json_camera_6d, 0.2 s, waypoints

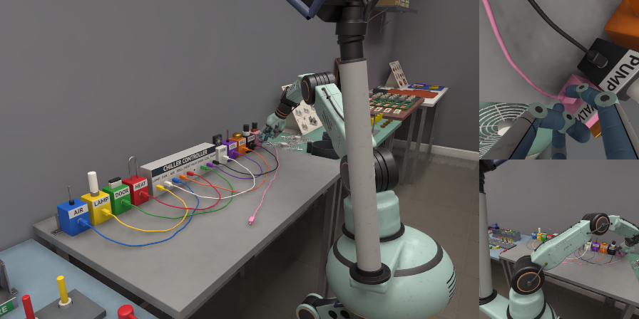R 125 -90 1682, -40 74 55, -73 -62 30, 29, tips 0 28 102, 17 9 146, -17 9 146. Base. Camera 1354, 1 -94 -34
{"arm": {"position": [0.125, -0.090, 1.682], "rotation": [-0.561, 0.276, -0.781, -0.726, -0.618, 0.303], "gripper": 0.029, "thumb": [0.000, 0.028, 0.102], "index": [0.017, 0.009, 0.146], "middle": [-0.017, 0.009, 0.146]}, "base": [0.000, 0.000, 0.000]}

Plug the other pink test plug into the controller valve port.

{"arm": {"position": [0.129, -0.104, 1.662], "rotation": [-0.559, 0.281, -0.780, -0.722, -0.627, 0.292], "gripper": 0.028, "thumb": [0.000, 0.029, 0.102], "index": [0.017, 0.009, 0.146], "middle": [-0.017, 0.009, 0.146]}, "base": [0.000, 0.000, 0.000]}
